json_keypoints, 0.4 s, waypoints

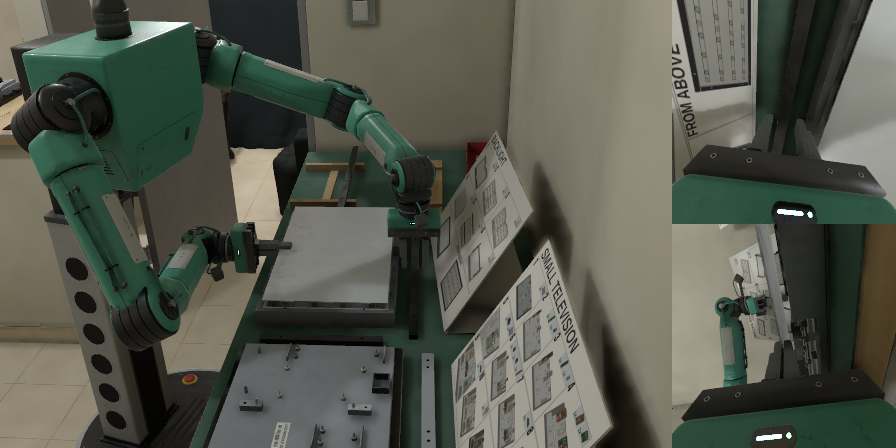R 383 40 54, 97 26 -1, -1 1 -100, 2. L 675 74 43, 1 0 -100, -97 -24 -1, 33. Base. Camera 1009 -1196 814, -33 83 -46, 94 35 -5
{"right": {"points": [267.5, 8.8, 55.0, 383.6, 39.7, 64.9, 383.4, 39.9, 43.2]}, "left": {"points": [674.1, 74.8, 162.6, 649.5, 68.1, 42.4, 700.9, 80.8, 42.9]}, "base": [0.0, 0.0, 0.000]}

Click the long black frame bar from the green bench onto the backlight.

{"right": {"points": [268.3, 7.6, 54.2, 384.3, 38.4, 63.2, 384.1, 38.5, 43.2]}, "left": {"points": [674.2, 74.7, 162.7, 649.7, 68.0, 42.5, 701.0, 80.8, 43.0]}, "base": [0.0, 0.1, 0.000]}
